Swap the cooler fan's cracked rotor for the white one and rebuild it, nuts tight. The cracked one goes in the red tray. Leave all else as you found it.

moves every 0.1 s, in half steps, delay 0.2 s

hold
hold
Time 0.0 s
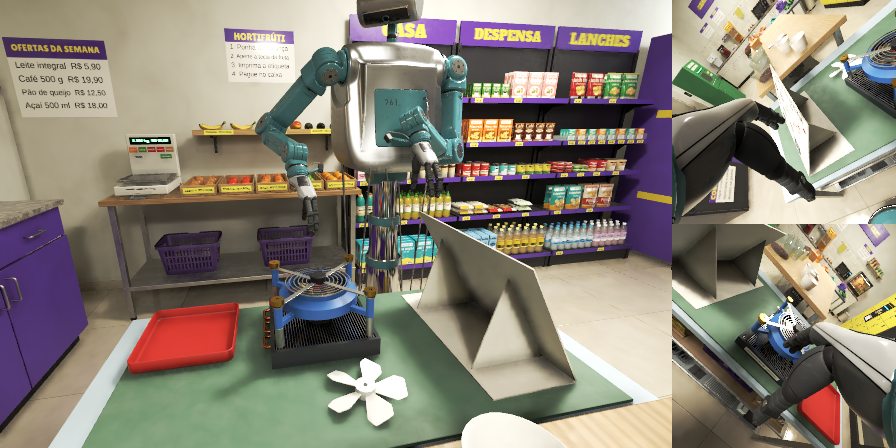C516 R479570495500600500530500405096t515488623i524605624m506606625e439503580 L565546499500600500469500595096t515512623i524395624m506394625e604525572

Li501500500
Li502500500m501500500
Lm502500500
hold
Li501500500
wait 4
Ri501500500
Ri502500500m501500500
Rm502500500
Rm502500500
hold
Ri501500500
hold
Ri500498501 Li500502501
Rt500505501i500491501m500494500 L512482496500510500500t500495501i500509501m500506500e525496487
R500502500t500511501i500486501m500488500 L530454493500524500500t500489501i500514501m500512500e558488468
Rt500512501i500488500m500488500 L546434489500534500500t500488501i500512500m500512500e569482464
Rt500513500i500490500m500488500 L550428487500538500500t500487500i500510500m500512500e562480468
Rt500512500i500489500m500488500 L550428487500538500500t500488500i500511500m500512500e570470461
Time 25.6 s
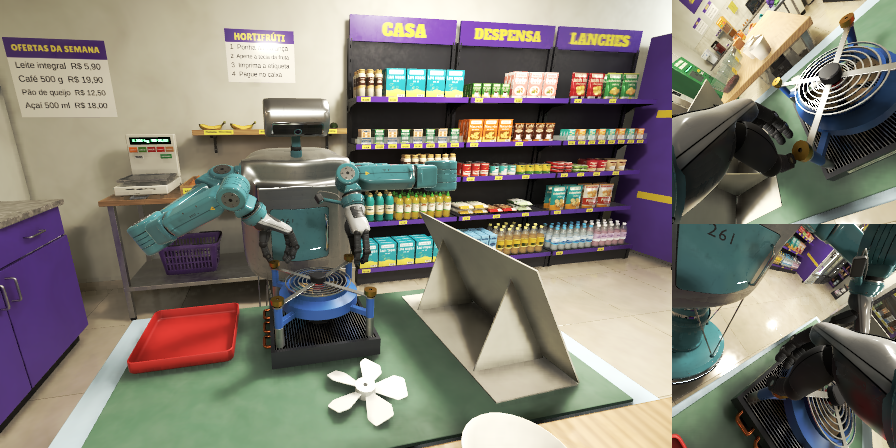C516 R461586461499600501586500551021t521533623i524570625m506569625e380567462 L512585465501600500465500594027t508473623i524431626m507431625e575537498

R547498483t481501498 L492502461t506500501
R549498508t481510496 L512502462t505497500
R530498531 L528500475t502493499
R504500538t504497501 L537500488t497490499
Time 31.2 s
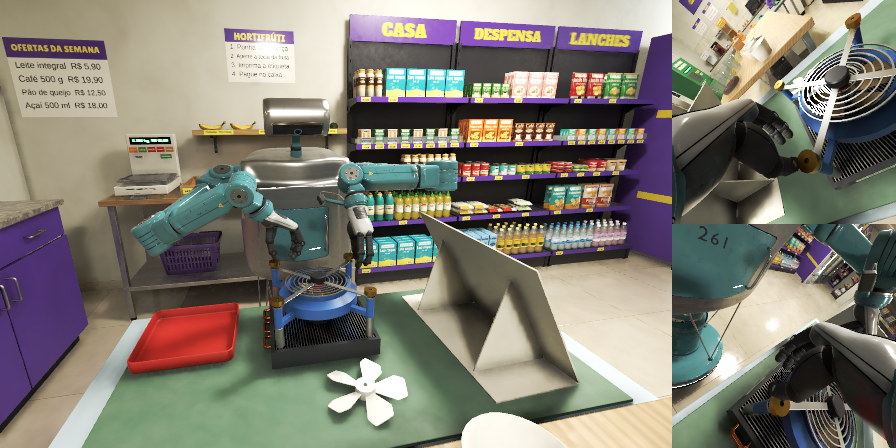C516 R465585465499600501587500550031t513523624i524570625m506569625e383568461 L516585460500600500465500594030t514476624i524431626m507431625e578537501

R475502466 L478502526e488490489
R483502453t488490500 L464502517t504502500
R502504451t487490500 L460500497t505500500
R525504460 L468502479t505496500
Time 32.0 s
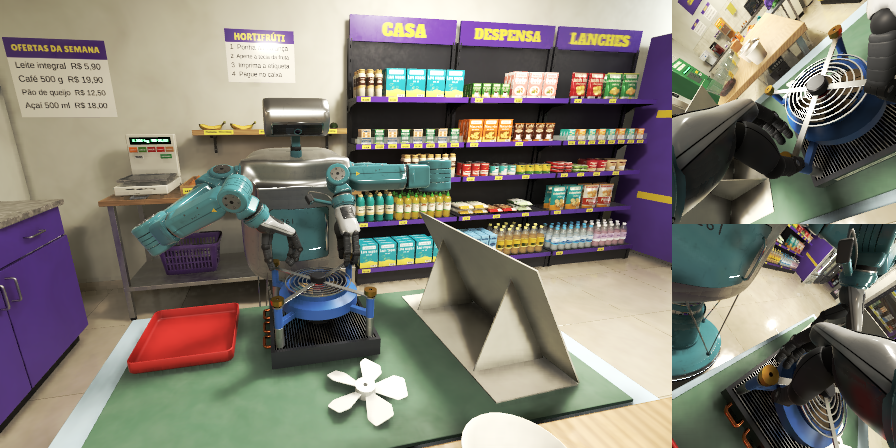C516 R466585456500600501586500551035t505519624i524570625m506569625e387567460 L507585460500600501465499594031t519477624i524431626m507431625e571536495

R494500536t505503500 L537500500t497499500
R476500534t508503500 L533500519t496500500
R461500518t510499501 L518500532t496502500
R458502495t508495502 L498500538t497504501
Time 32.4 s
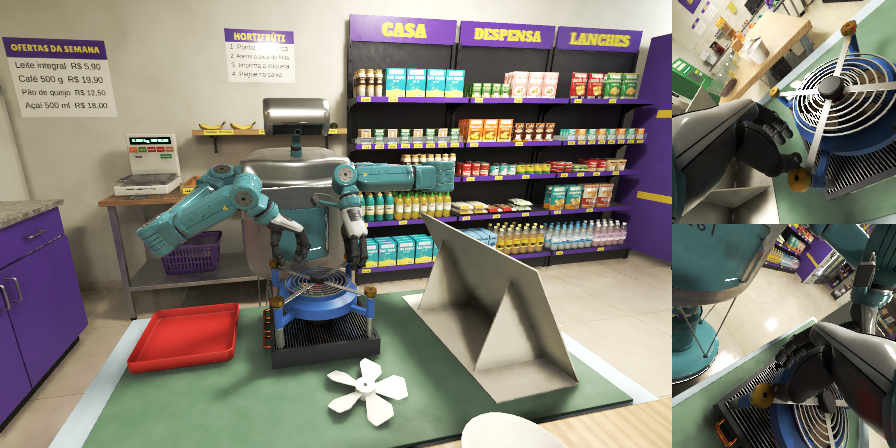C516 R468585462500600500586500551026t510528623i524570625m506569625e386568460 L514585457500600501465500594025t518471623i524431626m507431625e576537500

R467502474t503494502 L481500533t499505501e491492492
R483502464t500494501 L467500520t502506501e476488478
R491502465t497494501 L465500511
R489502473t494495500 L476500509t506500500
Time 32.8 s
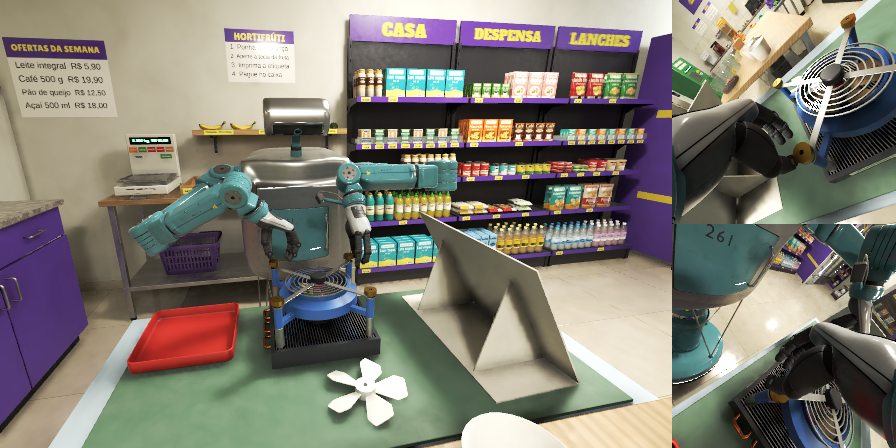C516 R461585461500600501586500551027t522527624i524570625m506569625e381568462 L513585464500600500465500594029t511475623i524431626m507431625e575536499

R491500486t492498500 L490500508t505498500
R495500497t496501500 L499500506t502498500
Rt498502500 Lt500499501
hold
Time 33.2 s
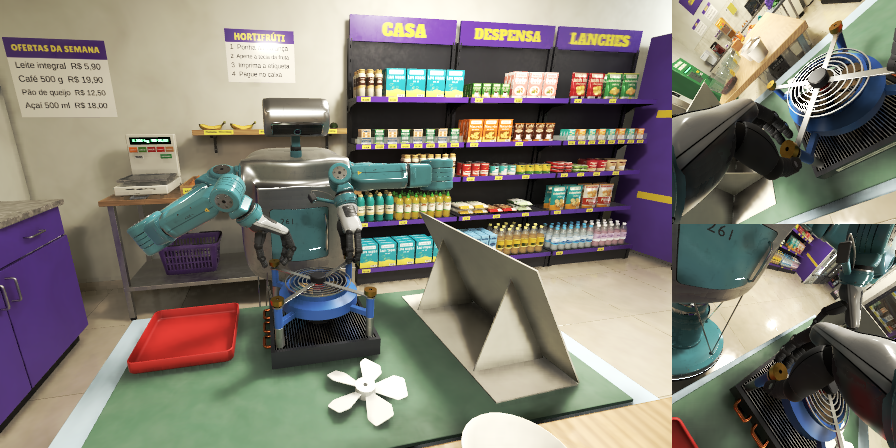C516 R460585456500600501586500551033t516521625i524570625m506569625e380567462 L509585466500600500465500594031t516477624i524431626m507431625e573535497

Rt500502499 Lt499499500
Lt499499500
Rt500501500
hold
hold
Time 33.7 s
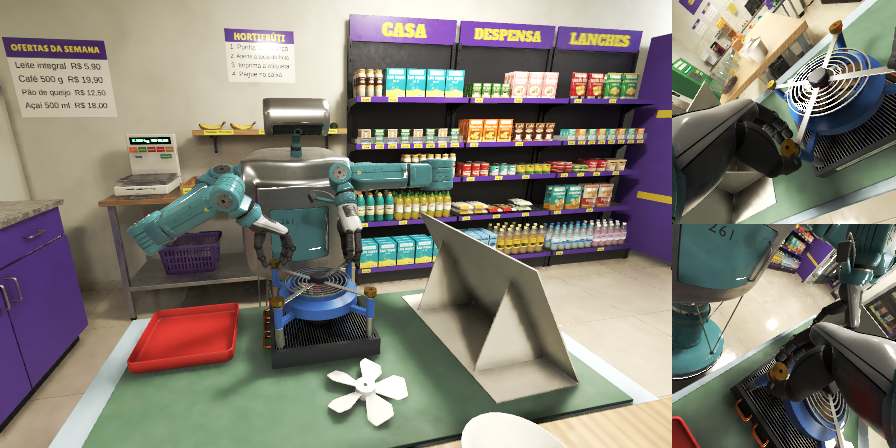C516 R459585456500600501586500551030t516525624i524570625m506569625e380567462 L509585466500600500465500594030t515476624i524431626m507431625e573535497

hold
L500500502
L497500503
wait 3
R522502494 L494502480
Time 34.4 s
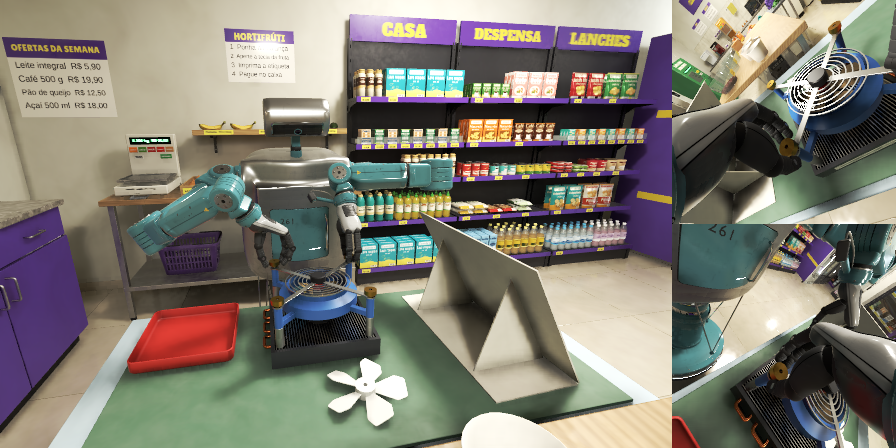C516 R459585456500600501586500551030t516525625i524570625m506569625e380567462 L508585467500600500465500594030t515476624i524431626m507431625e573535497

R541504492498502500500 L490502463498500502500
R545504501 L497504456
R539502517 L513502460
R526500532t501507499 L528502473t497496499
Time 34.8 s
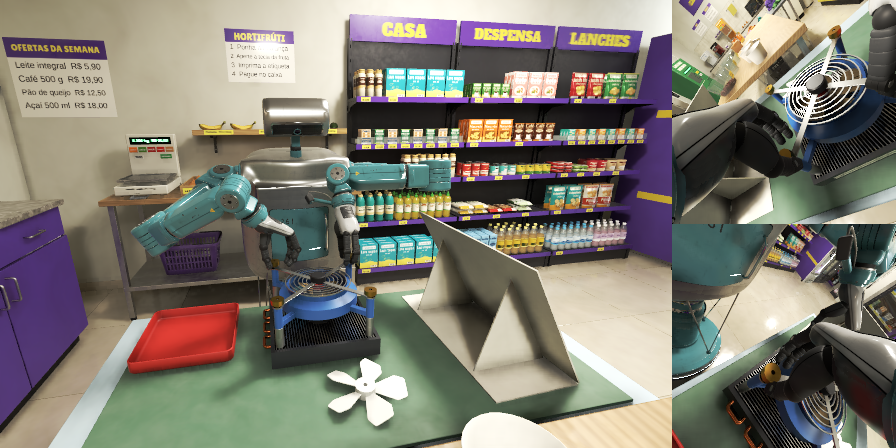C516 R465585455500600500587500550036t514518625i524570625m506569625e386567460 L507585460500600500465500594033t517479625i524431626m507431625e571536495

R510498541t504509499 L539500490t496497499
R488500538t506507499e478500506 L538500512
R469500528t508504500 L529500529500502500500t495503500
R459500508t508499500 L509500537t497505501
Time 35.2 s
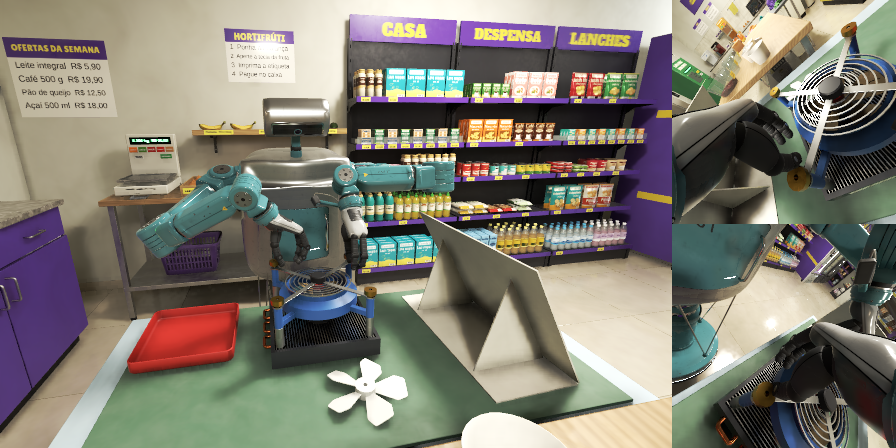C516 R468585462500600500586500550025t511529623i524570625m506569625e386568460 L514585457500600500465500594025t515471623i524431626m507431625e576537500

R462500488t504496501 L490500537t499505501e500488502
R478500471t501495501 L476500526t501503501e481486486
R495500464t499496501 L467500511e469496473
R515500466t497497500 L465500491t503501500e467500471
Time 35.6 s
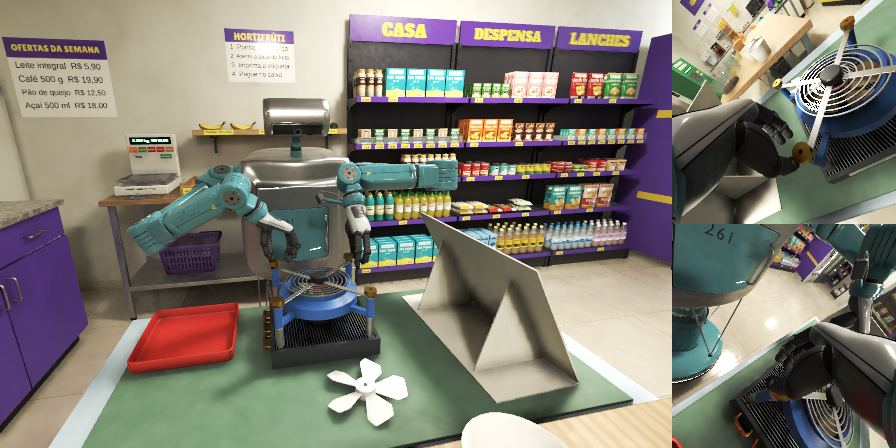C516 R461585461500600500587500550027t521527624i524570625m506569625e380567462 L513585464500600499466500594031t512476624i524431626m507431625e577535500

R530500474t495500500 L473500474t503499500
R540500494t494503500 L493500464t503496500
R539500517t496507499 L512500464t501494499
R524500532t500507499 L528500473t499494499
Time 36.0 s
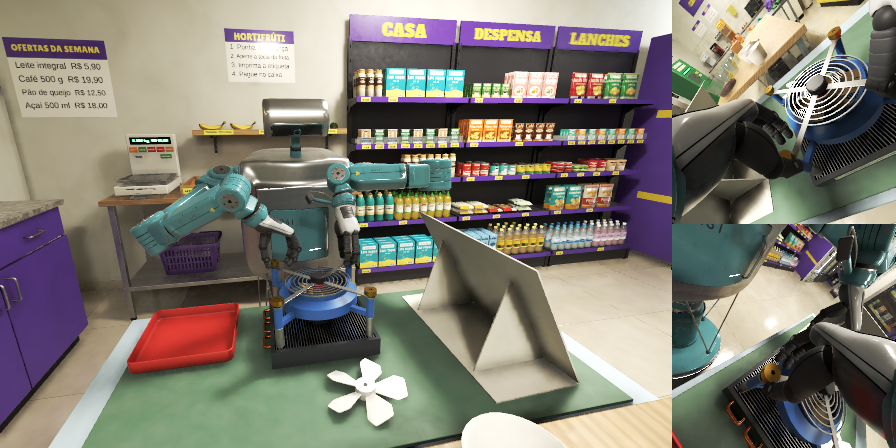C516 R466585455500600500587500550036t514519625i524570625m506569625e385567460 L507585460500600500466500594035t517480625i524431626m507431625e571536496

R506500540t503507499 L537500488t496495499
R486500536t505504500 L539502510t494498500
R470502526t507499501 L529502529t493502500
R462502506t505495502 L510502537t495505501
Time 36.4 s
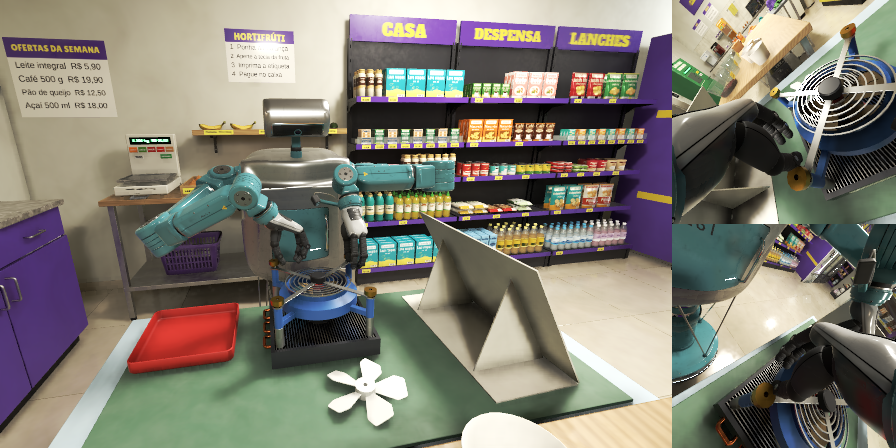C516 R468585462500600500586500550023t512531623i524570625m506569625e386568460 L513585457499600500465500594024t517469623i524431626m507431625e576536500

R464502486t503493502 L492502535t498507501
R478502471t500493501 L477502524t501506501
R494500462t498494501 L465500511t502504501e469486475
R513500466t495497500 L465500491t504502501e465490472
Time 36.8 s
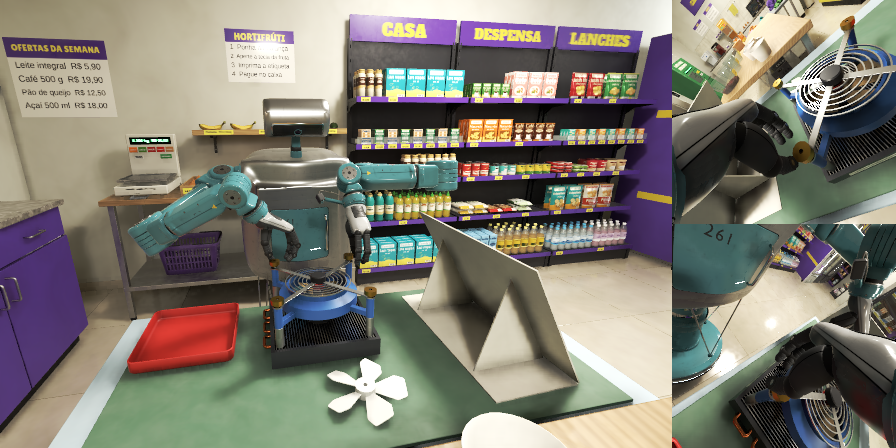C516 R461585461500600500587500550029t520525625i524570625m506569625e380568462 L513585465500600499466500594030t511476624i524431626m507431625e577537500

R530500476t494500500 L473500474
R538500496t496503499 L493500464t503496499
R538500514t498506499 L512498464t502494499
R524500532t500506499 L528500473t499493499
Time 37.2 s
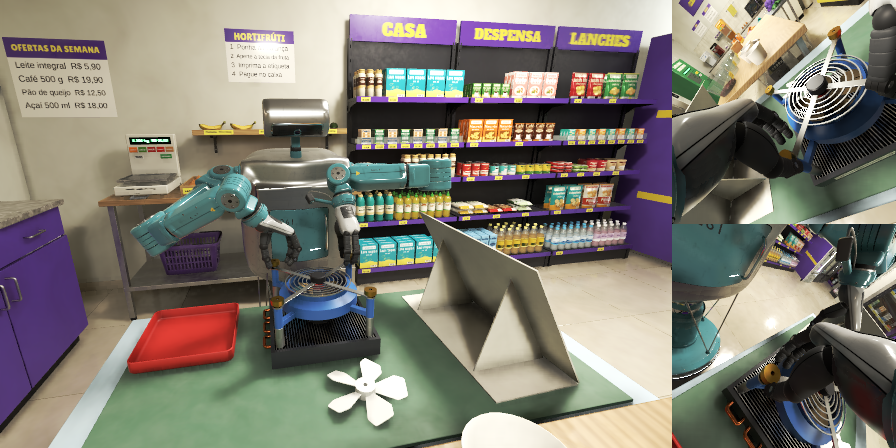C516 R466585456500600500587500550035t513519625i524570625m506569625e386567460 L507585460500600500466500594035t517481625i524431626m507431625e571535496

R508500541t503506499 L537500488t496495499
R486500536t506504500 L539500510
R470500526t508500501 L529500529t494502500
R462502506t506496501 L510502537t496505501
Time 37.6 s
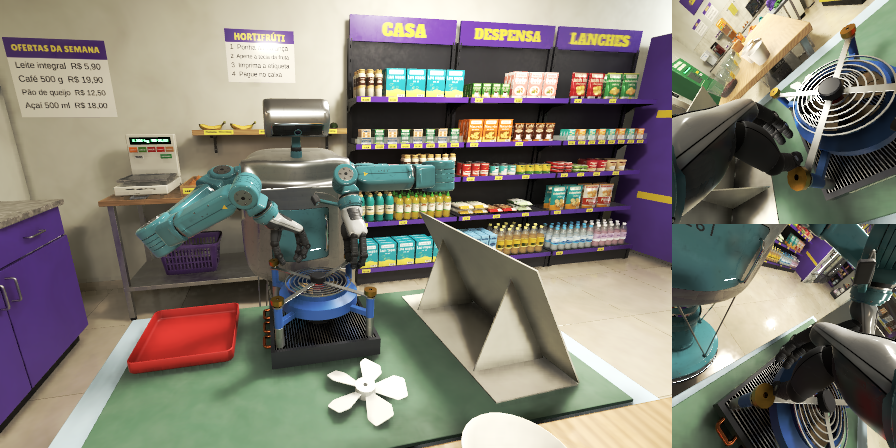C516 R468585462500600500586500550024t511530623i524570625m506569625e386568460 L513585457499600500465500594024t517470623i524431626m507431625e576536500

R462502486t503493501 L492502535t498507501
R476502470t500493501 L474502525t500506501
R491502463t498493501 L466500513t502505501e471490475
R494500470t496496501 L475500511t503502501e475486482
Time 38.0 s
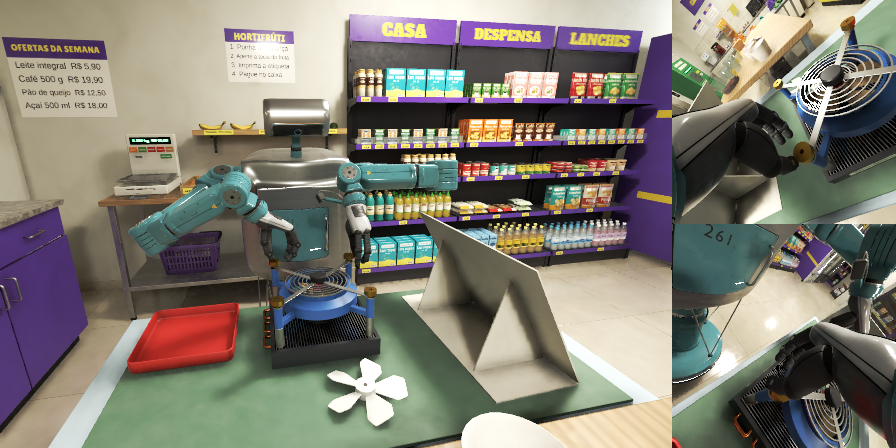C516 R461585461500600500587500550029t520525624i524570625m506569625e381568462 L513585465500600499466500594030t511476624i524431626m507431625e577536500

R491500484t495499500 L489500512t504499500e488496491
R493500494t497502500 L496500509t502498500e497500497
Lt501498500
Rt500503500 Lt501498500
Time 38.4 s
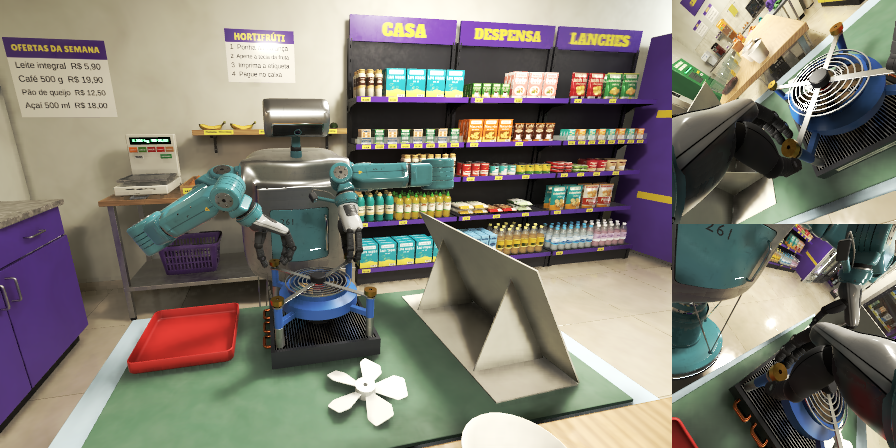C516 R460585456500600500587500550033t516522625i524570625m506569625e380567462 L509585467500600500466500594032t514478625i524431626m507431625e573535498

R500500500
Rt500501500
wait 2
Rt500505500i500496500m500495500 Lt500494500i499506500m500505500
R500500502 L500498500500500498500
Rt500505500i500496500m500495500 Lt500494500i500506500m500505500
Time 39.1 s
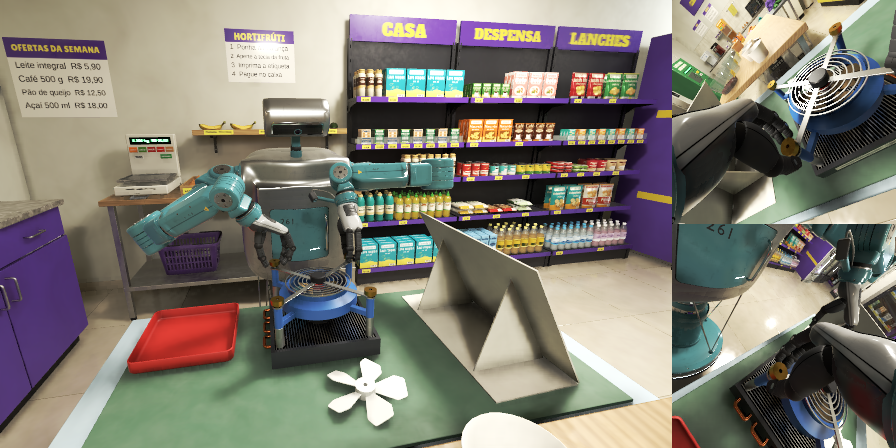C516 R460585456500600500587500550030t515525625i524570625m506569625e380567462 L509585467500600500466500594030t515476625i524431626m507431625e573535498

R498500500500496500500t499500500i500496500m500495500 L500500500500498500500t500499499i500502499m499500500
R500498500500484500500i500496500m501500500 L500498500500484500500t501491497i499505498m500503498e486486491
R500496500500472500500t500505499i499499500m500498499 L500496500500470500500t502483495i499508497m500507497e470466485
R498494500500464500500t501514497i499497499m500495498 L498494500500464500500t502478493i498511497m500509497e465458484
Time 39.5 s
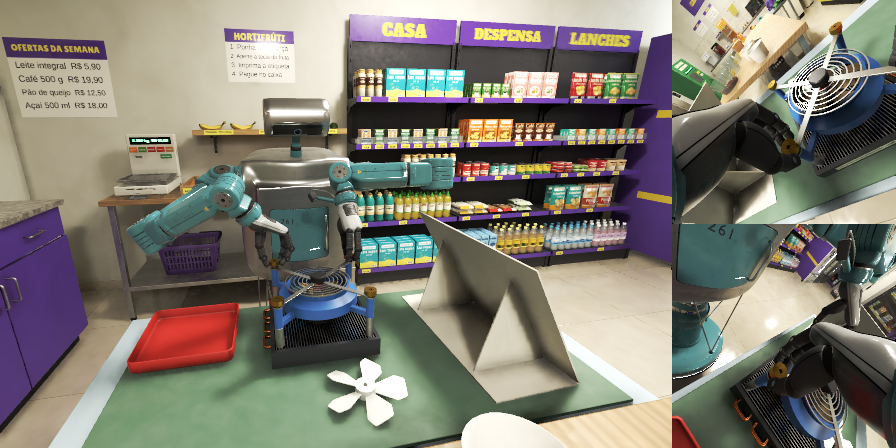C516 R459585456500600500585500552023t515527625i524565625m506565626e381567462 L509585467500600500464500593023t515473625i524435626m506435625e572534497

R500492500500464500500t502521494i498493498m499491497 L500492500500466500500i498511497e468462487
R502490500500478500500t502517495i499493498e517488489 L500490500502478500500e478466495
R500486500t501514496m500492497 L500486500t502481494e487472503
R500488502
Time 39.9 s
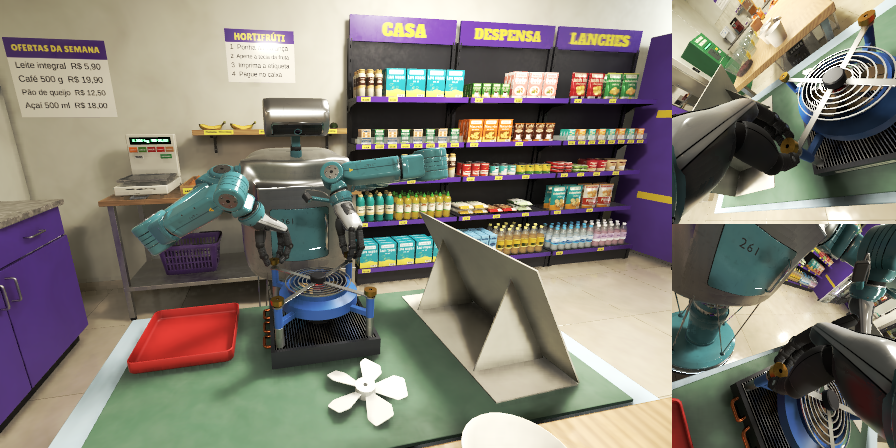C516 R459584456500600500570500571020t515530625i524565625m506564626e386566459 L509583467500600500442500582020t515470624i524436625m507436625e566526494

hold
L500500498
hold
hold
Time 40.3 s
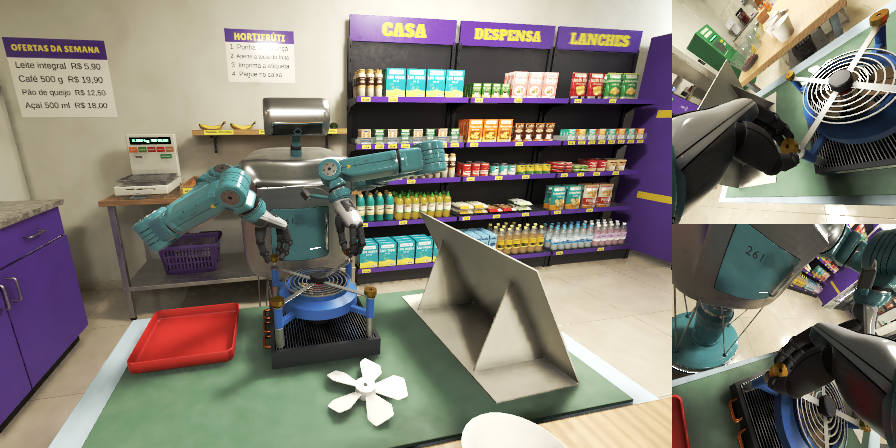C516 R459582457500600500570500572020t516530625i524565625m506565626e386564459 L509582467500600501441500581020t515470624i524436625m507436625e566524495

hold
R499480496500506500500 L502484500500506500500e504478509
R494462491500514500500 L504470501500512500500e511458525
R481468475500518500500 L511470504500516500500e520466531
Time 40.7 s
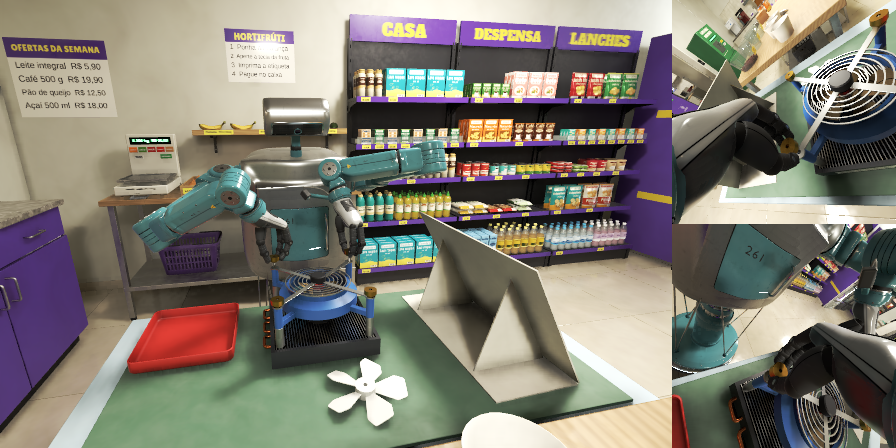C516 R459581456500600500570500572020t516530625i524565625m506565626e386564459 L509581467500600501442499581020t515470624i524436625m507436625e566522496

R468486456500520500500 L519482508498516500500
R457498434500526500500 L532494513500518500500
R448500419500532500500 L542496515500520500500
R442500416500534500500 L542498515500520500500t504480494
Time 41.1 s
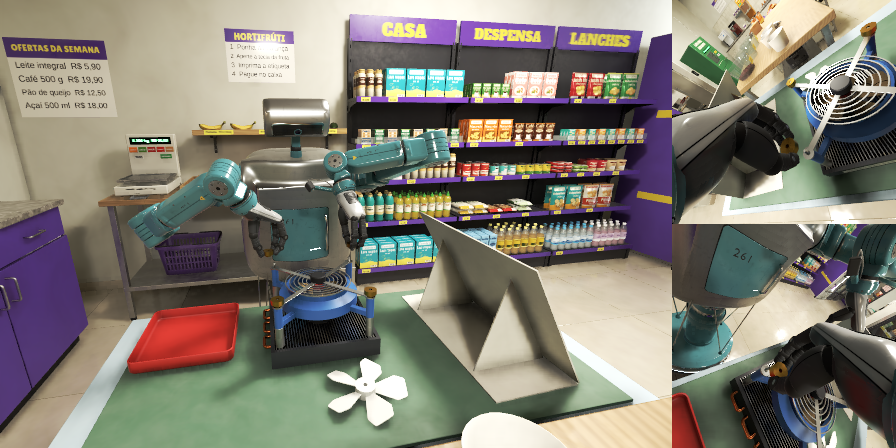C516 R455576449500600500579500561020t516530625i524565625m506565626e381561460 L512576468500600500451500587020t515470624i524436625m507436625e573518503

R441500414500534500500t501516495i499492497m499491496 L536500512500516500500
R439500411500532502500t501518494m499490496 L530500504500514500500
R439500413498534502500t501520493i498491497m500489495 L527500498500514500500
R441500414498534500500 L534504493500516500500
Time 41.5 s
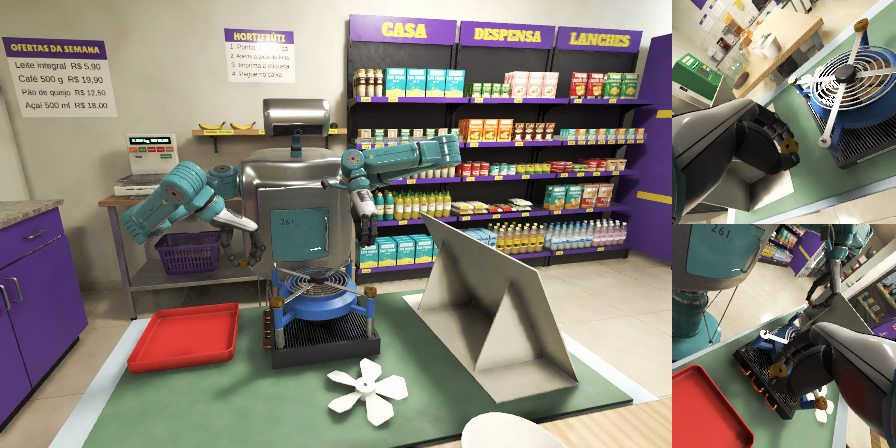C516 R442576431501600501592499540019t516530624i524564625m506564625e376559462 L520576471500600500464500593020t516470624i524435626m507436625e583522512

R441498414498534500500 L543510491500520500500
R441498412498534502500 L544518493500524500500
R443500412500534502500 L542524497500526500500
R443500412500534502500 L535532499500526500500
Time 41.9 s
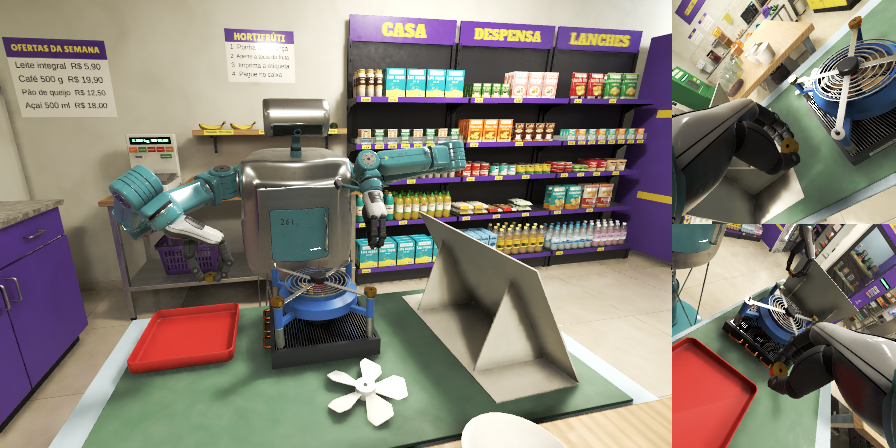C516 R429576412501600500599499515019t516530624i524564625m507564625e375555461 L528577469500600500477500597020t516470624i524435626m507436625e592528523

R443500414498532502500 L529540500500526500500
R450500426498530502500 L518548504500526500500
R455502441498528502500 L511556506500526500500
R459510454498530502500 L504560509500526500500t502481494i498512496m499509496
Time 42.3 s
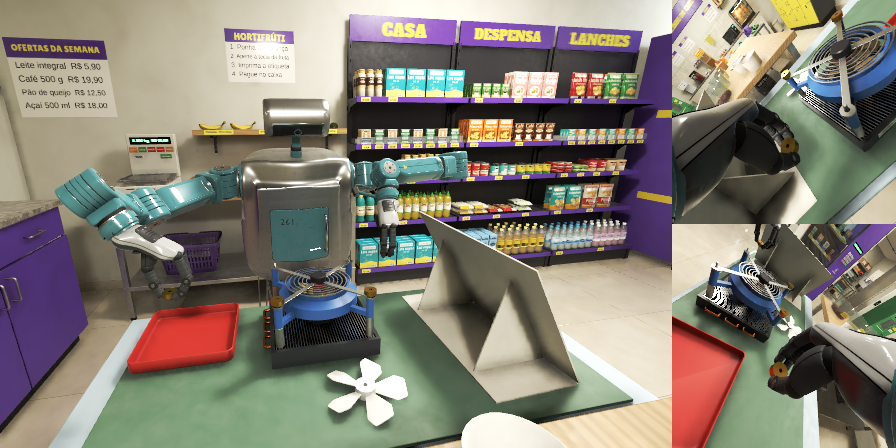C516 R417576394501600501600499491019t516530624i524564625m507564625e382548458 L535585469500600500496500600020t516470624i524435626m507436625e597536534

R461524463498534502500 L499564512500526500500
R466546466498536502500 L496564518500526500500
R475566466498536502500t500517495i499492498m499491497 L495562522500526502500
R485582466500534500500t500519494i499491498m499490496 L493556523500524502500
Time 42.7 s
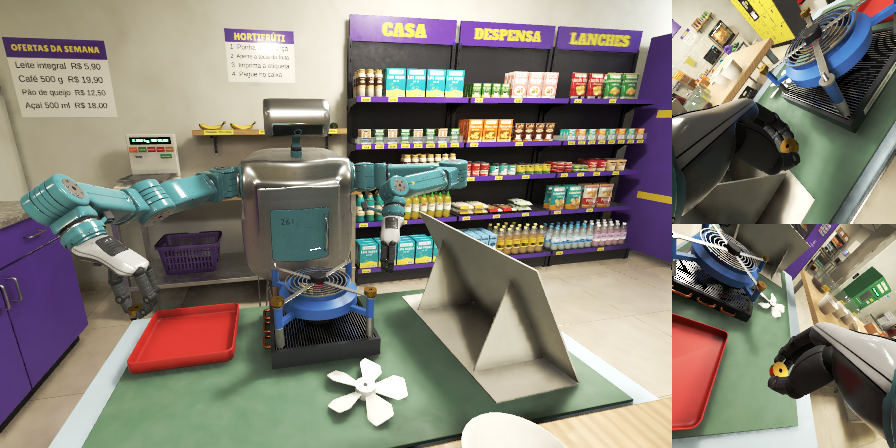C516 R408580385500600500595500468019t516530624i524564625m507564625e382548458 L536598471501600500516500599019t516470624i524436625m506436624e599543539

R490594469500534500500t501520494e494540507 L493550523500520500500
R493602474498534500500e490548510 L495546515500518500500
R494602478498532500500i498491497 L498542508500516500500
R497592485498528500500 L502540502500516500500
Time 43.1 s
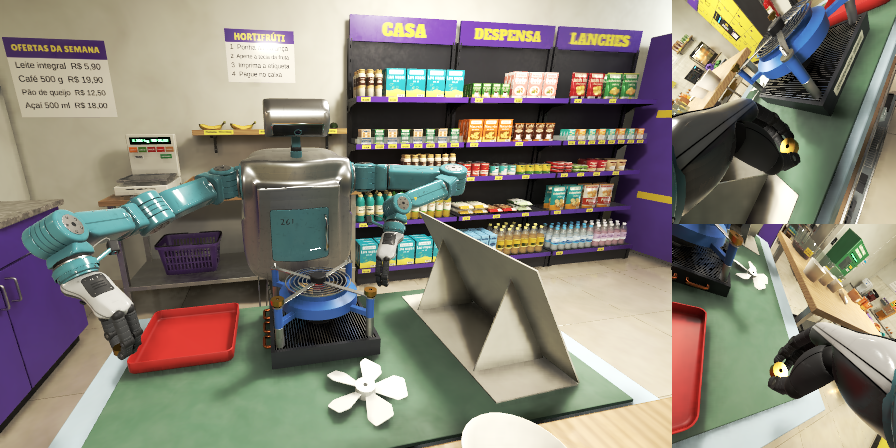C516 R405598378500600500583500445019t516530624i524564625m506564625e381557459 L534610476500600500532500595019t516470624i524436625m506436624e600547542

R500582490500524502500 L500540500500516500500
R501562494500518500500 L500534500500514500500
R501542496498512500500 L500524500500510500500t501481493m500508497
R500520498498506500500t500517495i499492498m500491497 L500512502
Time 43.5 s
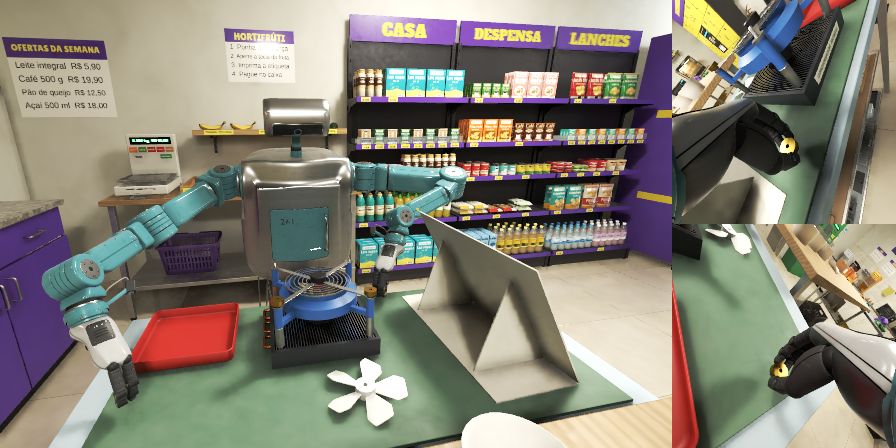C516 R404617375500600500571500429019t516530624i524564625m506564625e382565460 L534619477501600500543500590019t516470624i524436625m506436624e599550542

Rt500513496i499494498m500492497 L500502500500502500500
hold
hold
R500502500t500511497i499495499m500494498 L500502500t502485496i499509498m500506498
